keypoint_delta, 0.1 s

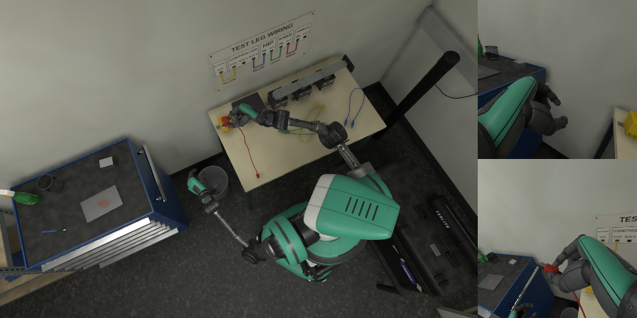R -102 1082 514, -76 60 -26, -41 -12 90, 2, tips 17 34 124, 16 57 125, 6 45 63, -10 43 56, -22 42 51. L -288 1421 408, 2 63 77, 91 31 -28, 12, tips 15 -28 125, 15 -66 125, 6 -44 74, -10 -40 66, -22 -39 59. Base. Camera 1620, -6 95 32, 100 6 0

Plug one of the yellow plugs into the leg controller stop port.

R500500500498499504502500496t501511496i502489496m500500500r500500500l500500500 L500500500504501499496499501t500500500i501500500m500500501r500500500l501500500 B500500500
